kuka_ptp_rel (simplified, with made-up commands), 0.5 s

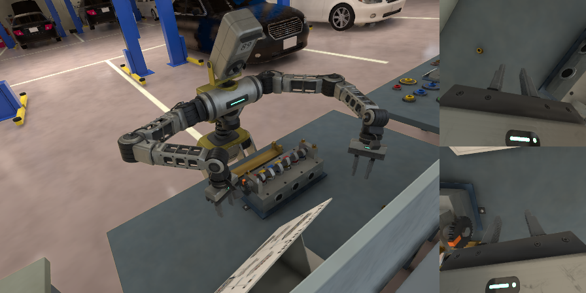R joints 108 63 -108 108 -83 86 27, 420 -298 121, 0 0 -100, 27 -96 0, 50. L joints 90 35 -92 65 -75 71 -39, 595 181 106, 14 -34 -93, -92 -40 0, 31. Torso joints 375. Base. Camera 912 -536 758, -73 38 -57, 54 83 -14

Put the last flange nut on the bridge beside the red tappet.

L: PTP_REL {A1 -1.18, A2 -1.90, A3 -2.06, A4 -2.56, A5 -5.32, A6 -8.55, A7 20.26}
